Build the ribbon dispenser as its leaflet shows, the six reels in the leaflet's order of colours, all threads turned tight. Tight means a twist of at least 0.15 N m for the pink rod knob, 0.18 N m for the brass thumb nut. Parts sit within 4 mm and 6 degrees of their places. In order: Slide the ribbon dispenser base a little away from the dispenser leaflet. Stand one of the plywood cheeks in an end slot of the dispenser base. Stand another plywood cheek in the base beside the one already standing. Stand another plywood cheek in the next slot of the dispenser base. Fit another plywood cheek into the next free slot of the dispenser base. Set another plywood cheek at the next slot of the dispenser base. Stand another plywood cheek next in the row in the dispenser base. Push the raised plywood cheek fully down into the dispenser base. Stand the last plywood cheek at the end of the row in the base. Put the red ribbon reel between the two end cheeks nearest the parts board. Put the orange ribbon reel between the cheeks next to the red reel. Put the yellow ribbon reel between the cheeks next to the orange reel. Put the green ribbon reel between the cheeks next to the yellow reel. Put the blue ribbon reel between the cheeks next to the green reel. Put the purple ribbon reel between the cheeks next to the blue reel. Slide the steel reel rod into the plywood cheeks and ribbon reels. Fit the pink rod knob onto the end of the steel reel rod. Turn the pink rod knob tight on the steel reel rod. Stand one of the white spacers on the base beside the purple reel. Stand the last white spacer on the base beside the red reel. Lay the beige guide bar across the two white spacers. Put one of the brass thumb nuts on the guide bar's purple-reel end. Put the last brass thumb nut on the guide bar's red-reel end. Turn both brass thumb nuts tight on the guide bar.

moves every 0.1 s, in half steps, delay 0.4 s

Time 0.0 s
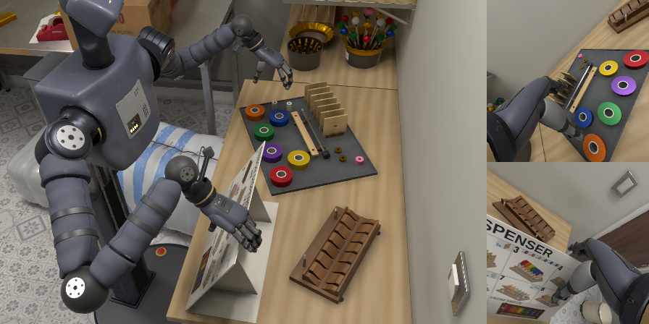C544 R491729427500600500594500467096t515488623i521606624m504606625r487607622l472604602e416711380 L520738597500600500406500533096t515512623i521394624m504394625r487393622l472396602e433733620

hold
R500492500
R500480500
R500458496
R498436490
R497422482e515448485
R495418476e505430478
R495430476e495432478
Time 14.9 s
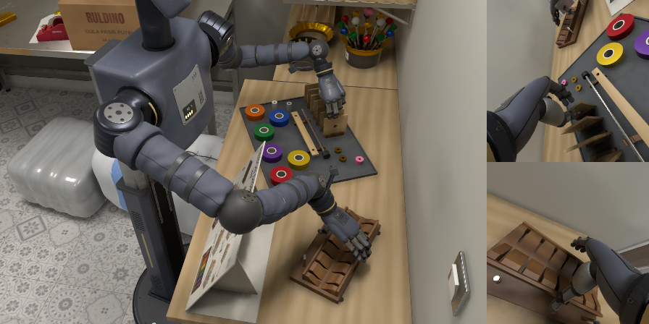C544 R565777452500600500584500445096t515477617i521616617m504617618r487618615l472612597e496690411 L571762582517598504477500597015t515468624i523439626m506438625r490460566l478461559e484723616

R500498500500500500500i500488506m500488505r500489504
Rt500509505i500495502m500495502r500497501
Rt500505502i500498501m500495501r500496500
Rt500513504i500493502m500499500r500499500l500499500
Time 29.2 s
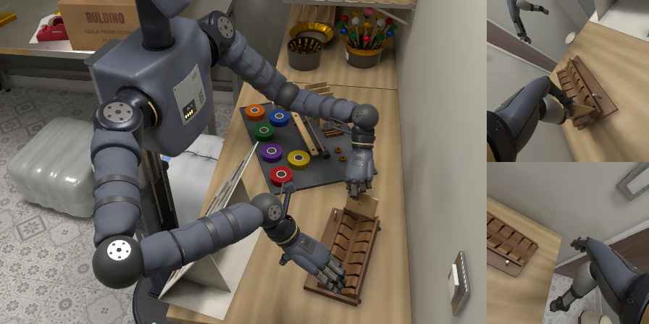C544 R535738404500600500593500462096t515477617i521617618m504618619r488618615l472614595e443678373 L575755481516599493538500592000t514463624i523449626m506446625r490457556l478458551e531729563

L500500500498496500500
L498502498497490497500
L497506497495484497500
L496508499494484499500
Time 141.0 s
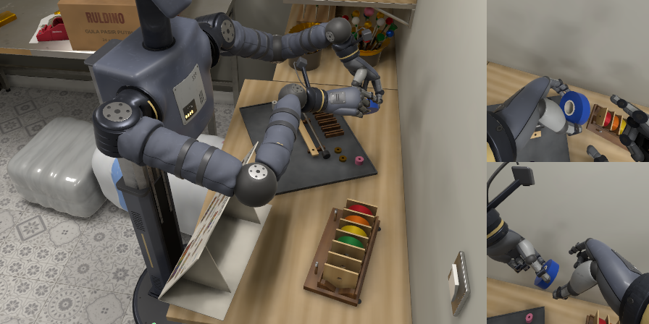C544 R577702516552572546585455473061t515495624i515598625m506543574r490541566l478539560e504682423 L586712529490573433412462471070t515499625i524413625m507414626r490457556l478459551e525711607

hold
R505508505
R511516513502502502500 L500500500
R520526521
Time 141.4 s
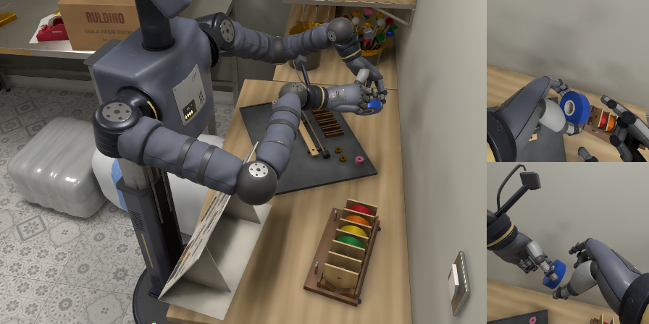C544 R577700517553570548585454473061t515495624i515598625m506543574r490541566l478539560e505682424 L587711527490572431412462472070t515499625i524413625m507414626r490457556l478459551e526712605

R523532524t500504500i500496500
R522530521500502500500t500505500i500495500
R515522514
R507510506t500504500i500496500
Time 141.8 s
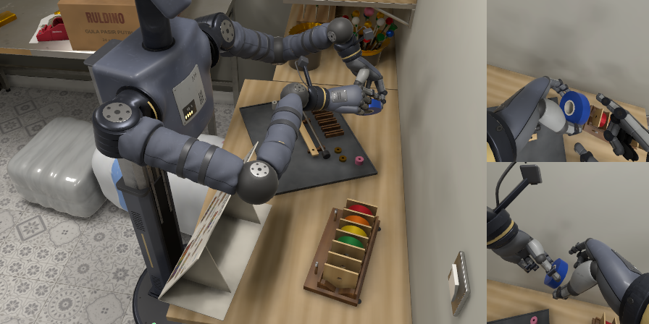C544 R579703519553570548585455472061t515495624i515598625m506543574r490541566l478539560e505683426 L587711527490572431412462472070t515499625i524413625m507414626r490457556l478459551e526712605

Rt500504500i500495500
Rt500504500
Rt500504500i500495500
Rt500504500i500501500
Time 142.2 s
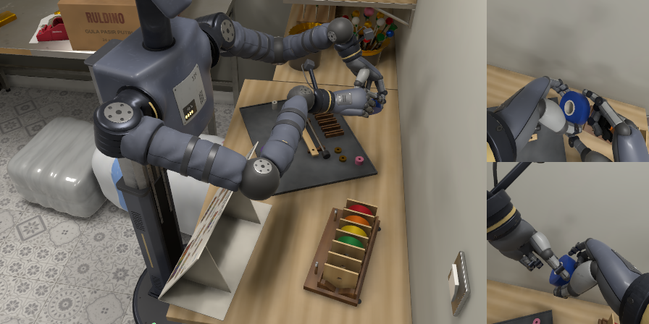C544 R583709523553571547585455472054t515500624i515593625m506543574r490541566l478539560e506687431 L587711527490572431412462472070t515499625i524413625m507414626r490457556l478459551e526712605

Rt500504500i500501500 Lt500489501i499506500m500505499
Rt500501500i500498500 Lt500496500i500502500m500502500
Rt501506500i501492500m500500499r500500499l501501499 Lt500501500i500499500m500499500
Rt501511500i501486500m500500497r500500497l501500497 Lt500502500i500498500m500498500
Rt501515500i501485500 L500498502t500503500i500496500m500496500
Rm500500497r500500497l501500497 L499490514t500504500i500496500m500495500
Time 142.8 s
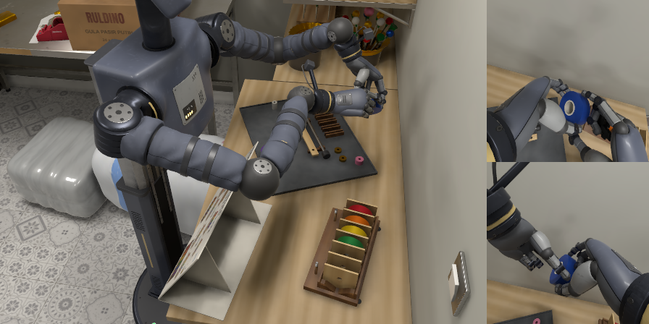C544 R583709523553570547585455472047t515505624i515590625m506543574r490541566l478539560e506687432 L587711527490572431412462472071t515499625i524413625m507414625r490457556l478459551e526712605

R500500498t500516499i501485499m500500497r500500497l501500497 L498482528t500508499i500489500m500488500r500502504l500501502
R501508488m500500497 L491476549502506498500t500504500i500490500r500501503l500502505
R500516473m500500497r500500497l500500498e491502475 L478480563505512495500t500501500r500502507l500501504e465488539
R497530450500500502500m500500497r500500497l500500498e485506458 L457508554509526488500e442508538
R493538429498502502500e476510443 L439540535512538482500r500500504l500500502
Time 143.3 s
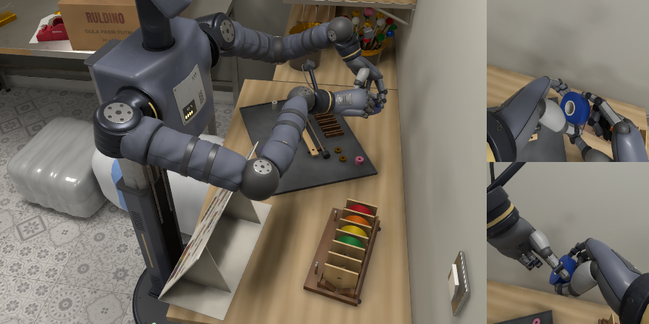C544 R584709522553570547585455471044t515506625i515587625m506544571r490540563l479539557e506687432 L587710528490572431412462472079t515503624i524410625m507410626r490457556l478459551e526711606

R492544416495504503500m500500497r499501498l500501498 L427558523515546481500r500500502
R489542413492504506500 L427564516517548479500r500500502
R486542409490506510500t502517499i501485499m500500497r499501498e468496440 L427568516517546479500l501500502
R480538405485508511500e468486440 L426568518517546479500r500500502
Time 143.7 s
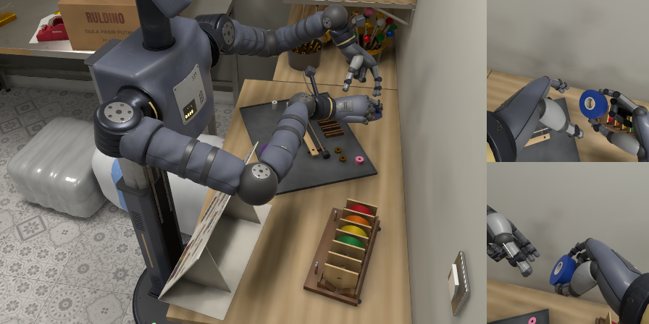C544 R584712517553571547585456472044t515506624i515587625m506544567r491540559l479539554e504688427 L582708540487575435408467480092t515507624i524399625m507400626r490459562l478460556e518710613

R476534398483510513500i501484499m500501498r500501499l500501499e467480439 L424566518517548479500
R471534393480512516500e466474441 L425566516515548479500l500500501
R467526390475514519500e467468445 L425566516515546479500l500501501
R463524391473516521500r500502499l500501499e470462452 L425568516517546479500
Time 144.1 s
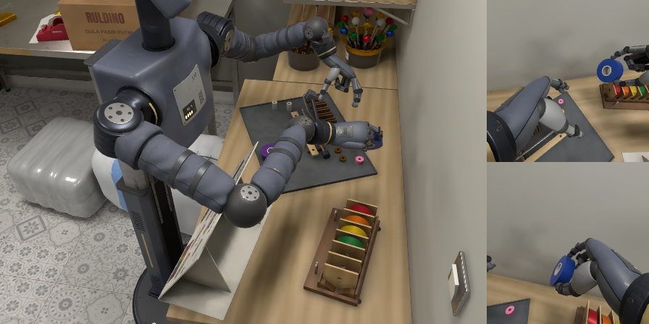C544 R581722498551575541586458471041t514508624i515585625m506544564r490541557l479540552e498690414 L567721545480584450402482509092t515506624i524399625m507400626r490459565l478460557e499718617

R463522393473516521500e471460457 L425568516517548479500
R464522394472516522500e471466463 L424568518517548479500
R464524394472516522500e473468467 L424566518515548479500
R466528398475516521500 L424566518515546479500
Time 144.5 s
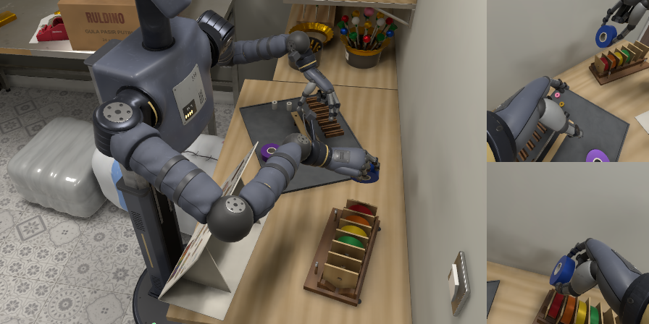C544 R575729475545586525588463469042t515508624i515585625m506545562r490542556l478541551e491685402 L551736549480592467409494541092t515506624i524399625m507400626r490459566l479460559e478721618

R471540420480512516500 L424570518517546479500
R481550449485508511500 L427572516517544479500
R492548474492504506500 L444574512512534484500
R498536491e505512507 L465572509507522489500
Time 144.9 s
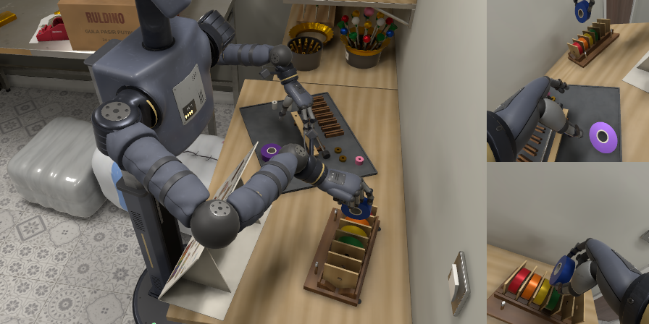C544 R567734451533595503589470465042t515508624i515585625m506545562r490543556l478542550e484678393 L535751553486598485428501569092t515506624i524399625m507400626r490459566l479461560e458717618

R500520498 L485558505503512495500
R502506502 L493542503
L498522500
hold
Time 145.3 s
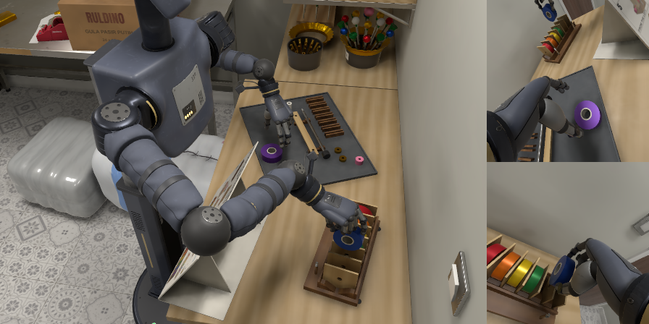C544 R562744438524597491589474463042t515508624i515585625m506545562r490543556l478542550e481679391 L521766557498600498452501588092t515506624i524399625m507400626r490459566l479461559e444710618

hold
R500500500
hold
hold
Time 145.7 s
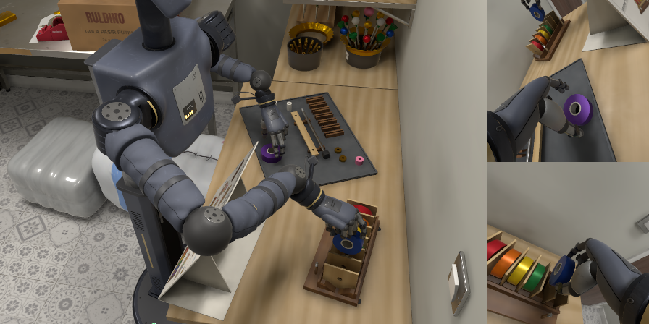C544 R562746438524597490589474463042t515508624i515585625m506545562r490543556l478542550e481680391 L518776558500600500457500590092t515506624i524399625m507400626r490459566l479461560e442710617

R498502498505498497500 L500512500
R499506496509498496500 L500526500500502500500t500496500i500504500m500504500
R499528496507498495500 L500532500t500495500i500505500
R500550498 L500530500t500495500m500504500e502514490
R500564500 L500520502t500495500i500504500m500505500
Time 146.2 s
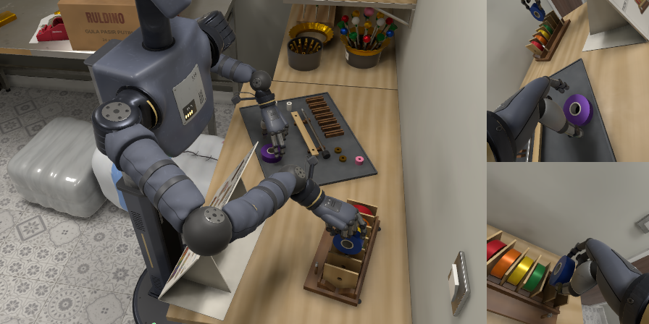C544 R562746438524597491589474463042t515508624i515585625m506545562r490543556l478542550e481680391 L519776558500600500457500590092t515506624i524399625m507400626r490459566l479461560e443710617

R500562502 Lt500495500i500505500
R498556502e502528511 L500500500t500495500m500505500
R498546500e504520511 Lt500495500i500505500m500505500
R500534500 Lt500499500i500505500m500505500
